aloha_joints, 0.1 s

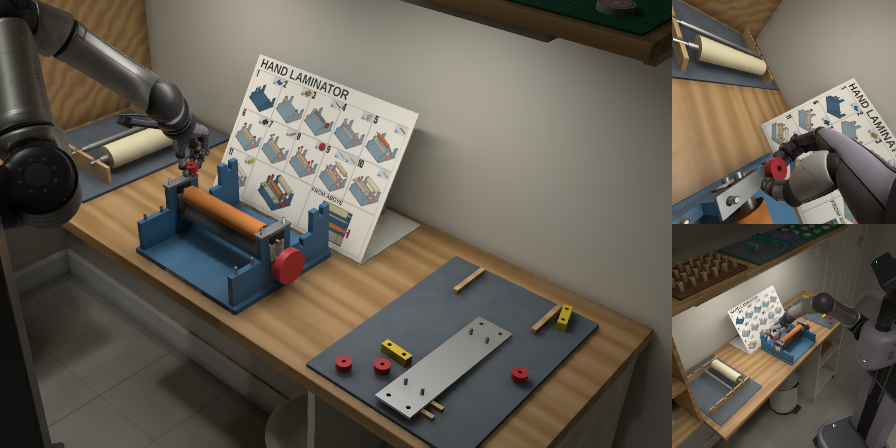R joints 132 -9 -51 120 -67 33 91, 420 -410 1002, -1 0 -100, 79 -61 -1, 24, tips 14 21 105, 20 58 105, 5 57 105, -9 37 47. Torso joints 816. Base. Camera -1004 -232 1779, 80 -27 -54, -30 -95 2
[2.308, -0.158, -0.887, 2.102, -1.169, 0.569, 1.580, 0.30, 0.014, 0.021, 0.105, 0.020, 0.058, 0.105, 0.005, 0.057, 0.105, -0.009, 0.037, 0.047, 0.816, 0.000, 0.000, 0.000]

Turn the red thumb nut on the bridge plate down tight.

[2.297, 0.024, -0.963, 1.982, -1.372, 0.947, 1.140, 0.36, 0.013, 0.020, 0.104, 0.020, 0.059, 0.105, 0.005, 0.060, 0.105, -0.009, 0.037, 0.047, 0.816, 0.000, 0.000, 0.000]
